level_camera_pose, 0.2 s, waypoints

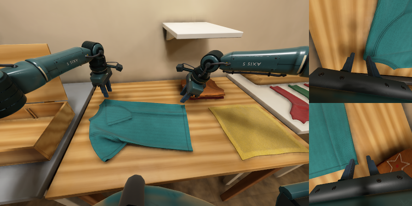R 137 345 455, -29 92 26, 12 -23 97, 35. L -238 347 498, -1 100 9, -10 9 -99, 35. Base. Head -8 40. Camera 1187, 0 64 76, 100 0 0
R534586364471592526512477597035 L440587374499600509490509401035 B500500500 E500500

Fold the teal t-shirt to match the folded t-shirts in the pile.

R534585362473592527512476596035 L441585372499600509493509401035 E500501
